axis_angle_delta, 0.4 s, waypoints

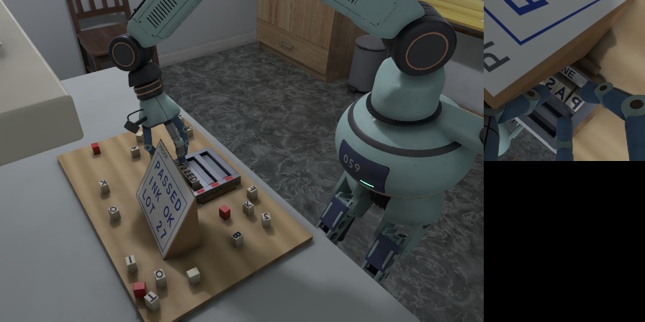R 434 -245 871, -11 37 -92, -2 -93 -37, 35, tips 0 -26 146, 22 13 147, -22 13 147. Base. Camera 723 435 1429, -45 -64 -62, -82 58 0

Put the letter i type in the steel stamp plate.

position: 1.0 0.2 7.0; rotation: -0.04 -0.26 0.97 2.3; gripper: 3.6; thumb: 0.0 0.0 0.0; index: 0.0 0.0 0.0; middle: 0.0 0.0 0.0
base: 0.0 0.0 0.0
